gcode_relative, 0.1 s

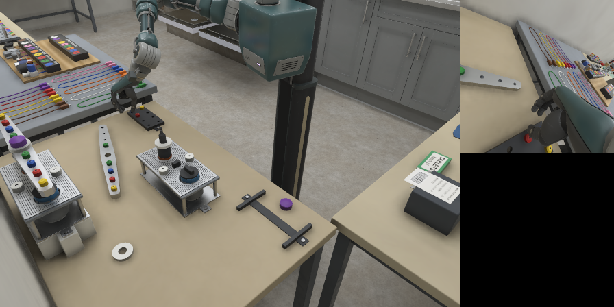R 507 -190 850, -1 0 -100, 82 -57 -1, 24, tips 15 27 124, 24 66 126, 6 67 125, -10 40 66, -22 39 59. Base. Camera 666 937 1458, -36 -71 -60, -89 46 -1

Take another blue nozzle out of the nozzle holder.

G91 G1 X-6.4 Y-8.3 Z-2.1 A0.0 B0.2 C0.5 S24.4
